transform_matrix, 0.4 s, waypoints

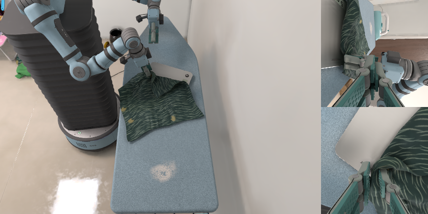R 429 -300 936, 25 15 -96, 10 -99 -13, 15. L 472 -200 1031, -14 -97 -22, -7 -21 98, 0. Camera 379 -1061 1735, 8 56 -82, 99 -14 1
right matrix: 0.964 0.101 0.247 0.429 0.064 -0.986 0.152 -0.300 0.259 -0.130 -0.957 0.936; gripper: 0.015
left matrix: 0.987 -0.074 -0.140 0.472 -0.152 -0.209 -0.966 -0.200 0.042 0.975 -0.218 1.031; gripper: 0.000

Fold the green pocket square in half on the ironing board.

right matrix: 0.963 0.109 0.245 0.429 0.072 -0.986 0.153 -0.300 0.258 -0.129 -0.957 0.933; gripper: 0.040
